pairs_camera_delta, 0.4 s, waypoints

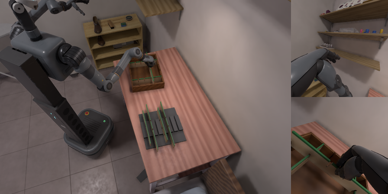R 36 -272 1502, 10 56 82, 97 -24 4, 0, tips 16 40 124, 24 56 125, 6 55 124, -14 43 57. L -461 -688 1328, 85 26 46, -19 96 -20, 96, tips 17 13 122, 29 -106 123, 6 -107 125, -18 -107 121. Base. Camera 1187, -2 -57 -82

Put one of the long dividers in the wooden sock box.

R: position x=+1 y=+22 z=+30 rotation rx=+0.0 ry=-0.1 rz=+0.0 thumb thumb_x=+5 thumb_y=+31 thumb_z=-15 index index_x=-1 index_y=-18 index_z=-8 middle middle_x=+0 middle_y=-14 middle_z=-8 ring ring_x=+0 ring_y=+0 ring_z=+0 | L: position x=+1 y=+0 z=+0 | base forward=+0 left=+0 turn_left=+0.0
